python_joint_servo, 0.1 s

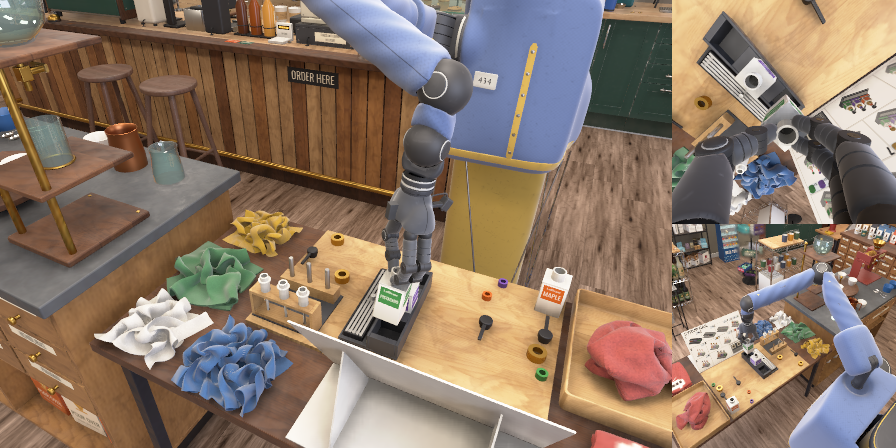R joints 116 19 -119 100 -70 13 122, 796 -54 212, 11 -8 -99, 69 73 2, 16, tips 0 -19 176, 15 19 178, -15 20 177. Torso joints 644. Base. Camera 1486 165 803, -74 -38 -56, -45 89 -1
arm.servo_j([2.028, 0.324, -2.074, 1.751, -1.220, 0.232, 2.134])
arm.gripper.move(0.016)
arm.move_thumb(0.000, -0.019, 0.176)
arm.move_index(0.015, 0.019, 0.178)
arm.move_middle(-0.015, 0.020, 0.177)
torso.move(0.644)
base.move(0.000, 0.000, 0.000)

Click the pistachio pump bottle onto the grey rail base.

arm.servo_j([2.004, 0.321, -2.089, 1.756, -1.200, 0.195, 2.144])
arm.gripper.move(0.001)
arm.move_thumb(0.000, 0.009, 0.162)
arm.move_index(0.015, -0.004, 0.168)
arm.move_middle(-0.015, -0.002, 0.168)
